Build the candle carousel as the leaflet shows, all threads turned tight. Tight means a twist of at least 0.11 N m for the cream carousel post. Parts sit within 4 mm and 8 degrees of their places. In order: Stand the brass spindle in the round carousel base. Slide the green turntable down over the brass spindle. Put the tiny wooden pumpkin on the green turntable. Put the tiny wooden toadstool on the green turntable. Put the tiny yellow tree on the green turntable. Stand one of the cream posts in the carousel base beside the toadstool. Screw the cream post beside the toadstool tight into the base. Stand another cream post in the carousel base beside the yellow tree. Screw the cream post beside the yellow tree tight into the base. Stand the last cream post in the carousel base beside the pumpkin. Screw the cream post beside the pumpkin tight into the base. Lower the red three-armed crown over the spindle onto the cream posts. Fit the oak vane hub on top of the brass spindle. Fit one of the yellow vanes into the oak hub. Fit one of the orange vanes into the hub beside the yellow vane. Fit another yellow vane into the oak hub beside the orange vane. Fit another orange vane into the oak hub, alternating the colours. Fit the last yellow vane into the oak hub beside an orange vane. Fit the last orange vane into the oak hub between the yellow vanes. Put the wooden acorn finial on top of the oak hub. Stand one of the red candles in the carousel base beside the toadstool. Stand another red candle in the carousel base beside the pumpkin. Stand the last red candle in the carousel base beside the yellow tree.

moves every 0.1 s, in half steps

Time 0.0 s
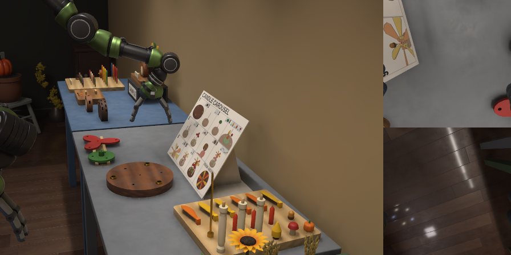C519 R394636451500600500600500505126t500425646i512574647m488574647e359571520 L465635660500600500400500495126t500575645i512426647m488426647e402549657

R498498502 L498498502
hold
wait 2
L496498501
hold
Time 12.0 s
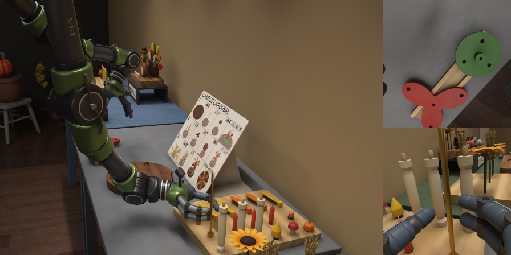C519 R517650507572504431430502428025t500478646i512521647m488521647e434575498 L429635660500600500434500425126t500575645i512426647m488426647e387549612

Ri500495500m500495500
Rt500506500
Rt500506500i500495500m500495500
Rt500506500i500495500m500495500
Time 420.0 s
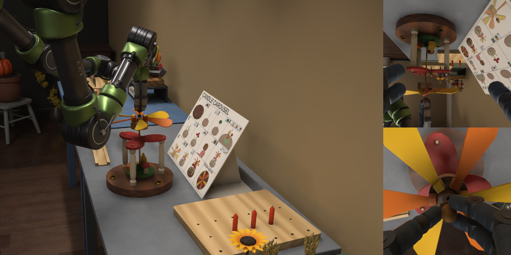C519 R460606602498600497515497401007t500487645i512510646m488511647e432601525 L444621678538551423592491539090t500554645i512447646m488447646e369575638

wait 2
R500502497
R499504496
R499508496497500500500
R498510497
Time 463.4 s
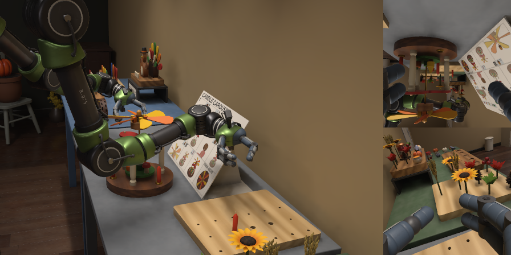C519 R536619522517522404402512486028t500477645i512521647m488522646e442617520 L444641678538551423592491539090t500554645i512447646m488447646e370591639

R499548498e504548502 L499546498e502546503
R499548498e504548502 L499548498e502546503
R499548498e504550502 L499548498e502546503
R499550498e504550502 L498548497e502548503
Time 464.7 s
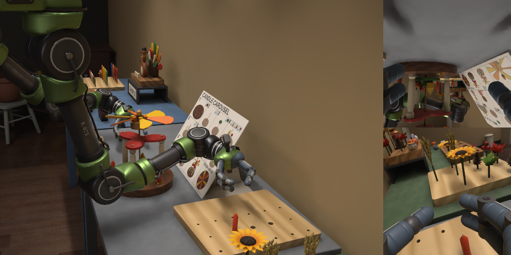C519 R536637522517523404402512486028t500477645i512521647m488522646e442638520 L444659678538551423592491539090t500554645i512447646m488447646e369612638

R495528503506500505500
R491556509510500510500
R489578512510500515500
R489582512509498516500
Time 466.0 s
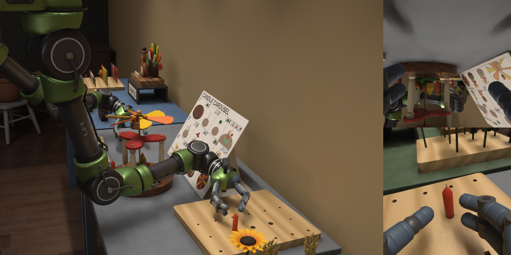C519 R534658524514535407401500486028t500477645i512521647m488522646e441638520 L444659678538551423592491539090t500554645i512447646m488447646e369612639

R504514471
R504518463
R504518463
R504514468
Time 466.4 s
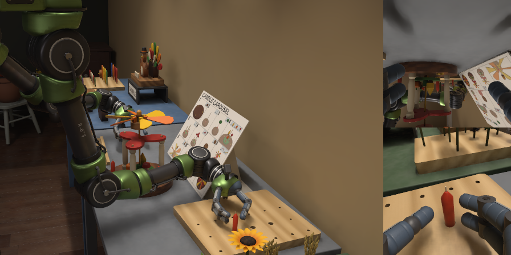C519 R535661518513535407401500486028t500477645i512521647m488522646e439639517 L444659678538551423592491539090t500554645i512447646m488447646e369612639

R502512474
R500508483
hold
hold
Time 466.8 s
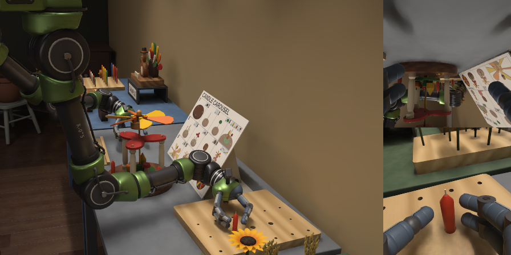C519 R535662515514535407401500486028t500477645i512521647m488522646e438639516 L444659678538551423592491539090t500554645i512447646m488447646e369612639

Rt500504500i500495500m500496500
Rt500505500i500494500m500495500
Rt500505500
Rt500505500i500494500m500495500
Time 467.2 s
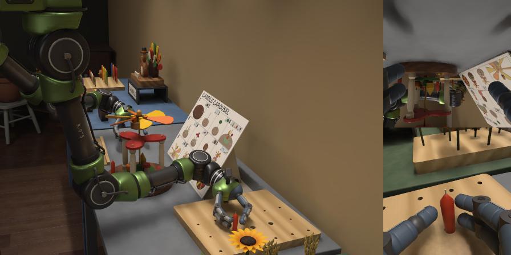C519 R535662515514535407401500486018t500481645i512516647m488518646e438639516 L445659678538551423592491539090t500554645i512447646m488447646e369612639

Rt500505500i500494500m500495500
Rt500505500i500494500m500495500
Rt500505500i500494499m500495500
Rt500499500i500499499m500495500
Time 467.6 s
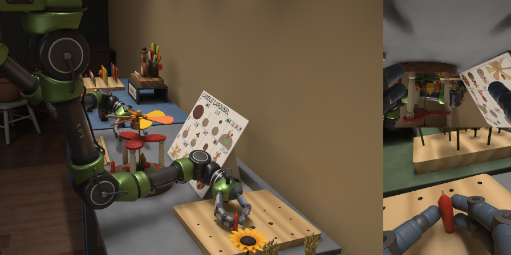C519 R535662515514535407401500486010t500485646i512512647m488514647e438639516 L444659678538551423592491539090t500554645i512447646m488447646e369612639

Rt500503498i500496498m500498499
Rt500509496i500493497m500495497
Rt500514494i500490496m500492496
Ri500490496m500491496
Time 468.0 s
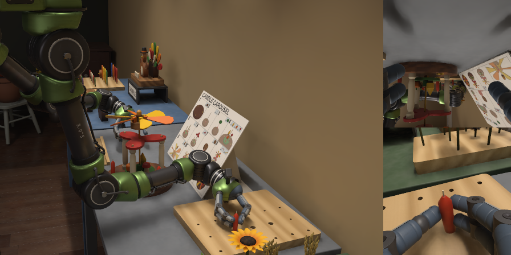C519 R535662515514535407401500486008t500487645i512511647m488513646e438639516 L444659678538551423592491539090t500554645i512447646m488447646e369612639

R499498498
Ri500489496
hold
hold
R499488498
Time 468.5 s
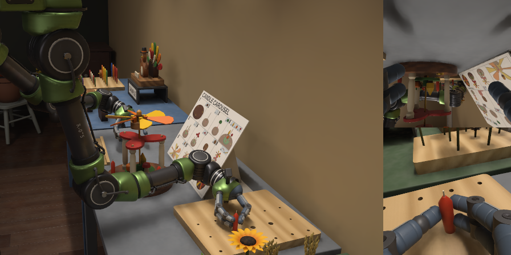C519 R535662515514535407401500486008t500487645i512511647m488513646e438639516 L444659678538551423592491539090t500554645i512447646m488447646e369612639

R499478498
R499470498
R499468498
R499464498
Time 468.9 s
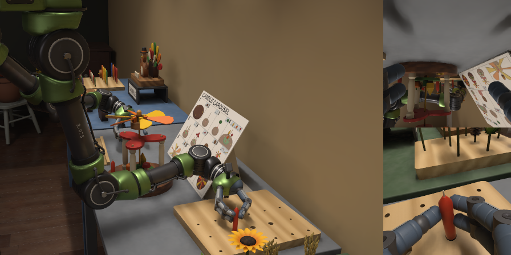C519 R535657515514535407401500486008t500487645i512511647m488513646e438639516 L444659678538551423592491539090t500554645i512447646m488447646e369612639

R500458497501502502500
R505442497503506505500
R512426496506510508500
R528412505513516515500
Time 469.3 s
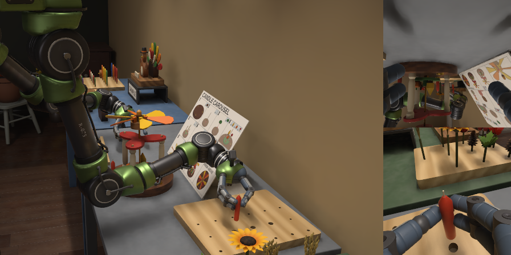C519 R536646515509537408401497489008t500487645i512511647m488513646e441638517 L444659678538551423592491539090t500554645i512447646m488447646e369612639

R542408515519522521500
R552406537524520524500
R556410556527516525500
R549412573526510523500
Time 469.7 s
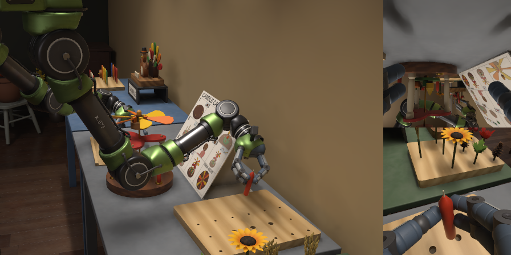C519 R545631523492551414401483500008t500487645i512511647m488513646e460630527 L445659678538551423592491539090t500554645i512447646m488447646e369612639

R541414583525504519500
R528418593522500514500
R520422598520498511500
R511426602517496510500
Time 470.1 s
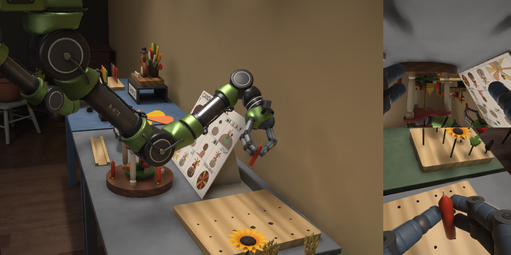C519 R551617540486560421404474497008t500487645i512511647m488513646e475617539 L445659678538551423592491539090t500554645i512447646m488447646e369612638

R503430605516492509500
R494432607513490505500
R484436606512490504500
R475438608511490502500
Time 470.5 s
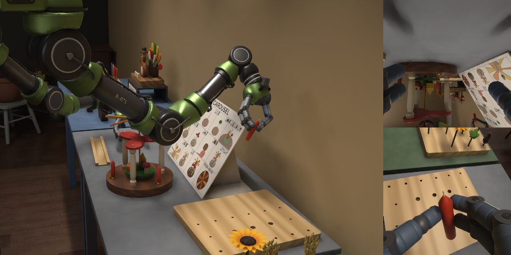C519 R550605560488566426405471489008t500487645i512511647m488513646e480605550 L445659678538551423592491539090t500554645i512447646m488447646e369612638

R469442609511490502500
R462448610510488500500
R456452609509488499500
R450456606509488499500
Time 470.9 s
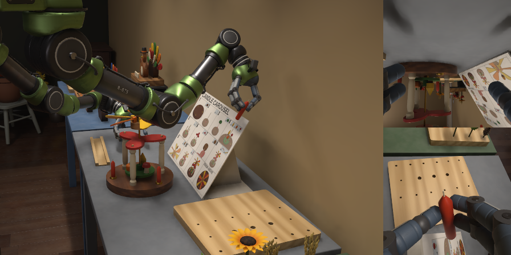C519 R543596580493570429406472481008t500487645i512511647m488513646e479596561 L445659678538551423592491539090t500554645i512447646m488447646e369612638

R444458605508488497500
R437462602508486497500
R432466601507486495500
R427472598507486495500
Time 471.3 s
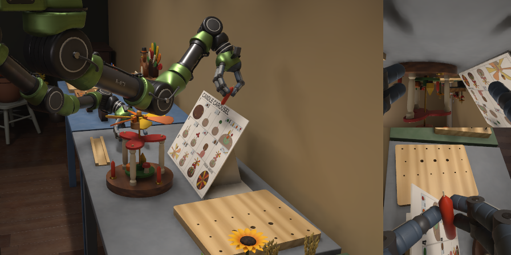C519 R532589599501573432408475472008t500487645i512511647m488513646e473590571 L444659678538551423592491539090t500554645i512447646m488447646e369612638

R421476597507486495500
R416484593504486495500
R412488591505484494500
R409494586504484492500
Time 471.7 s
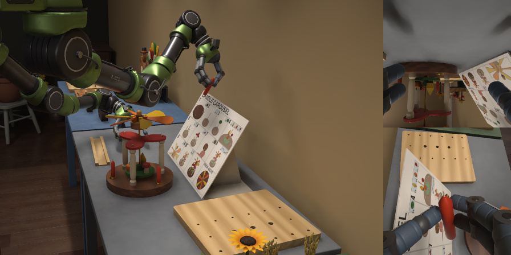C519 R517587616510575434410479462008t500487645i512511647m488513646e463586580 L444659678538551423592491539090t500554645i512447646m488447646e369612638

R405498581504484492500
R400504577503484491500
R398510574503484491500
R395518566502484489500
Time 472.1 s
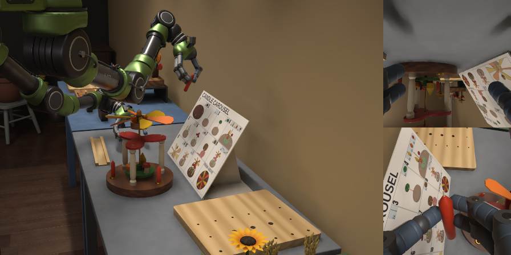C519 R500588631521575437413485453008t500487645i512511647m488513646e450586586 L444659678538551423592491539090t500554645i512447646m488447646e369612638

R394526562502484489500
R391536554501482487500
R391544547500482486500
R393556538499482484500
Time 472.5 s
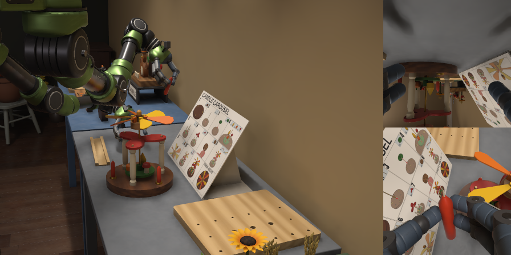C519 R480595641534573440418492444008t500487645i512511647m488513646e436589588 L444659678538551423592491539090t500554645i512447646m488447646e369612638

R397566531497482482500
R403578519496482481500
R411590506494482477500
R425602491491482477500t500511496m500490496
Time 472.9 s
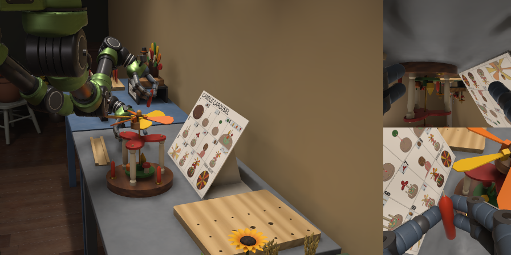C519 R464609645550565443424501435008t500487645i512511647m488513646e423598584 L444659678538551423592491539090t500554645i512447646m488447646e369612638

R444610478488482476500
R463614465485484479500
R481616452482486478500
R499614442481490479500
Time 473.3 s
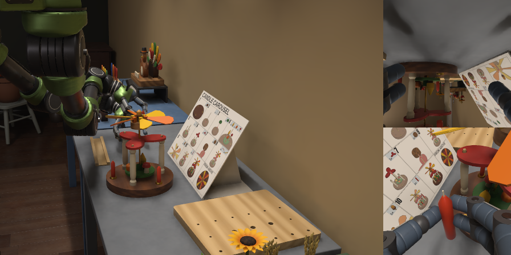C519 R458630639564552443431504427008t500487645i512511647m488513646e417611574 L444659678538551423592491539090t500554645i512447646m488447646e369612638

R513608438480492482500
R520596437481496484500
R525582441484498487500
R523564450486500490500
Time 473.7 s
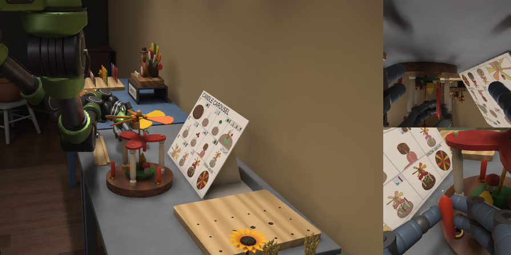C519 R461646629570538439434502425008t500487645i512511647m488513646e417620564 L444659678538551423592491539090t500554645i512447646m488447646e369612638

R521550461489500495500
R514530475
R508512487497500500500
R501502494
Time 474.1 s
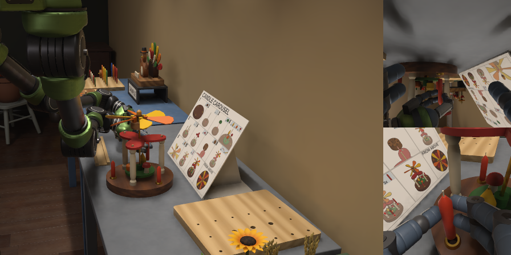C519 R464651625570535438434500425008t500487645i512511647m488513646e418623560 L444659678538551423592491539090t500554645i512447646m488447646e369612639

hold
hold
hold
R501502494506500501500
R500506493508500501500
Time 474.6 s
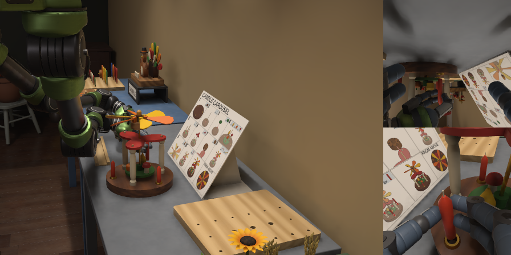C519 R463652625570535438434500425008t500487645i512511647m488513646e418623560 L444659678538551423592491539090t500554645i512447646m488447646e369612639

R500510493
R501510494
R500512497
R500512497
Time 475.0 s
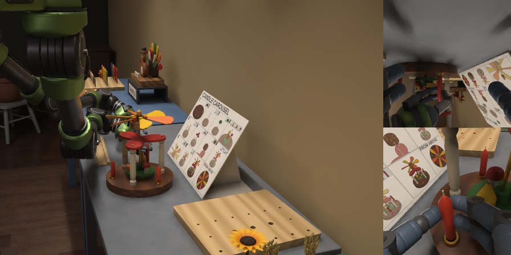C519 R464654624570537439434502425008t500487645i512511647m488513646e418624559 L444659678538551423592491539090t500554645i512447646m488447646e369612639

R500512497
R500512497
R500514497
R500514497501500502500
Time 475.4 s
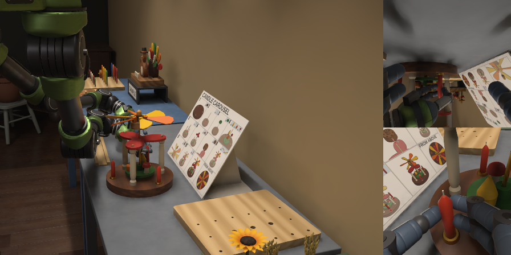C519 R464656624570537439434502425008t500487645i512511647m488513646e418624559 L444659678538551423592491539090t500554645i512447646m488447646e369612639

R500516497
R500516497
R500516497
R500514497
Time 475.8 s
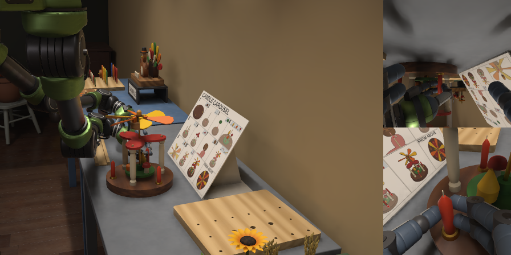C519 R464659624570537439434502425008t500487645i512511647m488513646e418624560 L444659678538551423592491539090t500554645i512447646m488447646e369612639

R500510497
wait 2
L500498497
hold
R500500497
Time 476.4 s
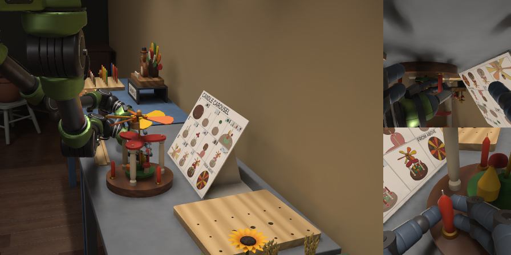C519 R464659624570537439434502425008t500487645i512511647m488513646e418623560 L444659678538551423592491539090t500554645i512447646m488447646e369612639

hold
R500500497
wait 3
Rt500505498i500495498m500495498
Rt500501500i500499500m500499500
Rt500498500i500502500m500502500
Rt500497500i500503500m500503500
Rt500496500i500504500m500504500
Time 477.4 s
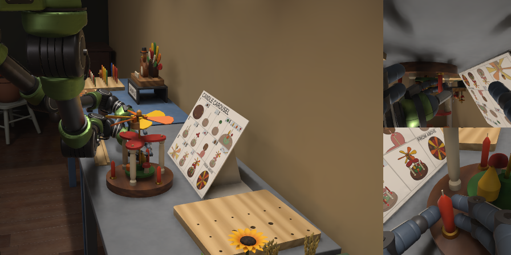C519 R464659624570538439434502425012t500484645i512513647m488515646e418623560 L444659678538551423592491539090t500554645i512447646m488447646e369612638

Rt500494500i500508500m500506500
Rt500496500m500504500
Rt500497500m500503500
hold
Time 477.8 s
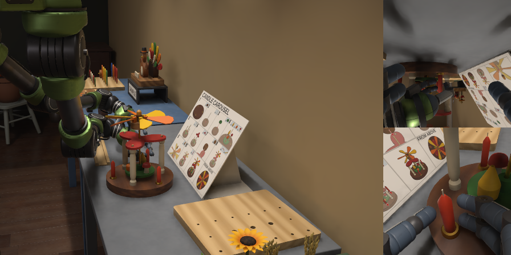C519 R464659624570538439434502425023t500479645i512520647m488519646e418624560 L444659678538551423592491539090t500554645i512447646m488447646e369612638

hold
R492494503 L496494508504498499500t500499500i500501500m500501500
R482484513 L488486528510496500500
R470476523 L480480545514494500500
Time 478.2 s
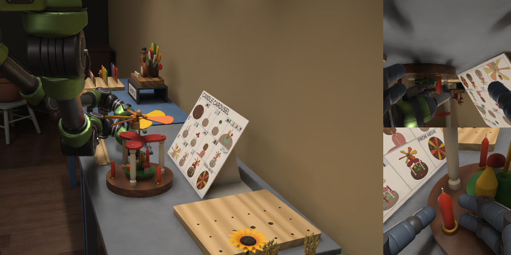C519 R462658626570538439434502425024t500479645i512520647m488520646e418623561 L443658681539554425591490540089t500554645i512447646m488448646e369612639

R465472527 L478476552516494499500
R467468533502502499500t500491500i500508499m500509500 L481482540514496500500
R471462542502504499500t500490500i500510499m500510500 L489490520
R487444551503510500500i500509500m500509500
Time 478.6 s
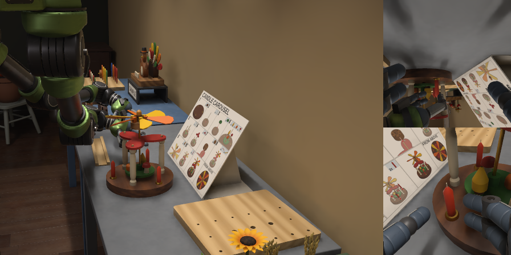C519 R456652633569537438433503426039t500471645i512527646m488527646e415617568 L440655688541559430590487541089t500554645i512448646m488448646e367610641

R509422555503520500500
R536406545506528501500
R561400531506532501500
R578404511506534501500
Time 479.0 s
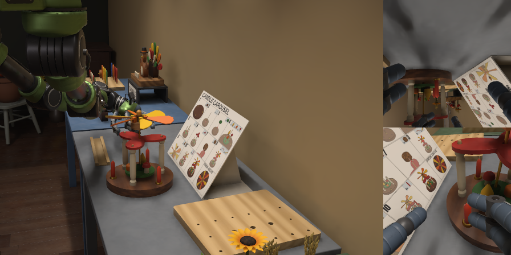C519 R462636641558539428421504439044t500469645i512530647m488530646e418599583 L440655688541559430590487541089t500554645i512448646m488448646e367610641

R591408497507534500500
R598416483507534500500
R603424472507534500500
R606430463507534500500
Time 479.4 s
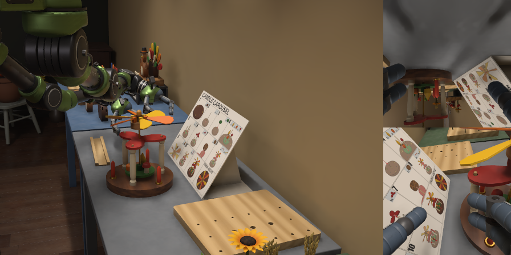C519 R480622639541543419410506457044t500469645i512530647m488530646e430585590 L440655688540559430590487541089t500554645i512448646m488448646e367610641

R607436454507534500500
R606442446507532500500
R604448440507532500500
R604454432507532500500
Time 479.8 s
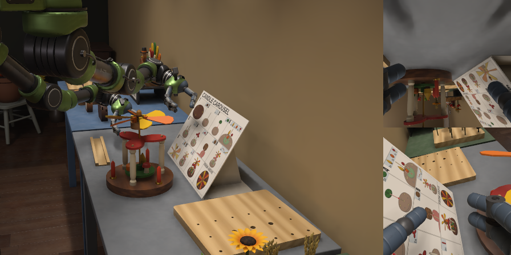C519 R499612630524546415403508477044t500469645i512530647m488530646e443580590 L440655688541559430590487541089t500554645i512448646m488448646e367610641

R602458426507532500500
R599464421507530500500
R595468416507530500500
R591474410508530497500
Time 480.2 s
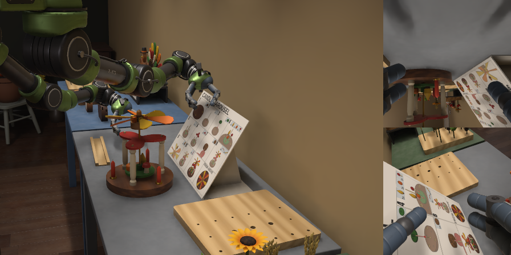C519 R516606617507551414400508497044t500469645i512530647m488530646e457580586 L440655688541559430590487541089t500554645i512448646m488448646e367610641

R589478404508528497500
R583484398508528497500
R578488395508526497500
R571492389505526497500
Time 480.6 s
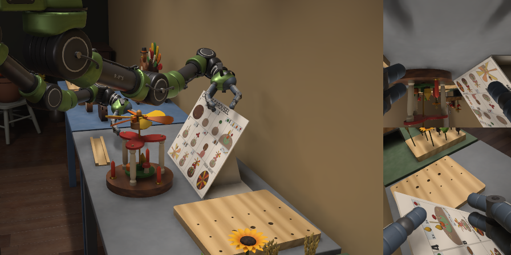C519 R531604599493555417402510515044t500469645i512530647m488530646e468584578 L440655688541559430590487541089t500554645i512448646m488448646e367610641

R565498387505526497500
R557502382505524497500
R548508381505524494500
R539512378504522492500
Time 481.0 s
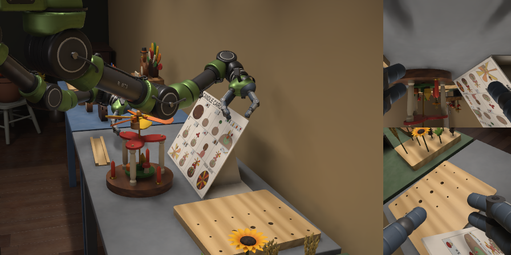C519 R541604578482558421406512531044t500469645i512530647m488530646e477592567 L441655688540559430590487541089t500554645i512448646m488448646e367610641

R531518376503522493500
R521524376503520493500
R511528375500518493500
R497532377499514491500
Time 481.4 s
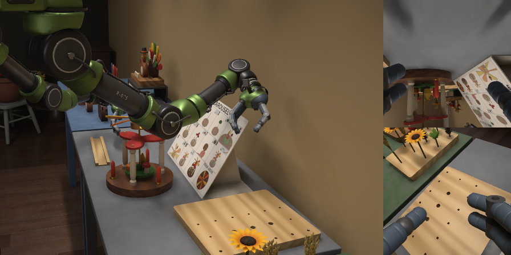C519 R545609556475560424411515542044t500469645i512530647m488530646e480602554 L441655688540559430590487541089t500554645i512448646m488448646e367610641

R487538380496512491500
R475542383495510489500
R465546388492508489500
R454550393489506488500
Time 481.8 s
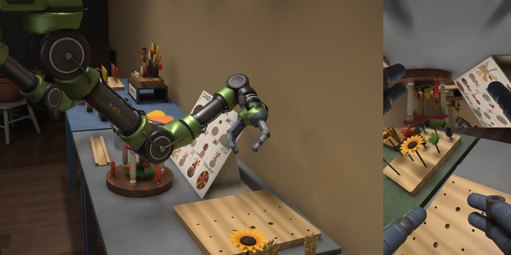C519 R540617536474560424415523547044t500469645i512530647m488530646e474616542 L441655688540559430590487541089t500554645i512448646m488448646e367610641

R445554400486502488500
R435554407482496488500
R425554411479492488500
R424548412476492487500
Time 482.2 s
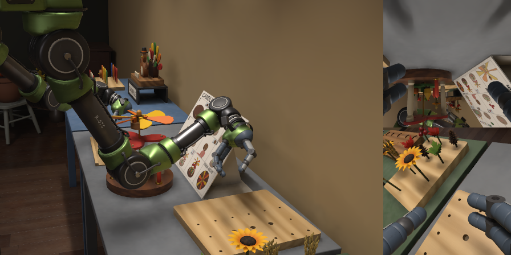C519 R529627519481553418416534542044t500469645i512530647m488530646e459630529 L441655688540559430590487541089t500554645i512448646m488448646e367610641

R427540409477494484500
R437524410480500485500
R450508415488506489500
R468498437493510493500
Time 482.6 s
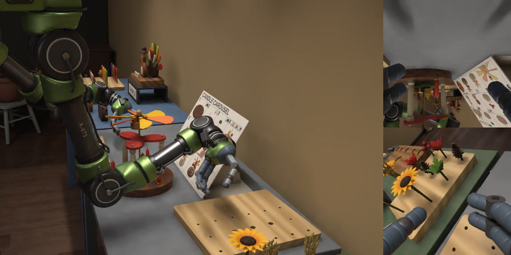C519 R518631503485546412419545538044t500469645i512530647m488530646e442638517 L440655688541559430590487541089t500554645i512448646m488448646e367610641

R485496464
hold
R498498497
hold
hold
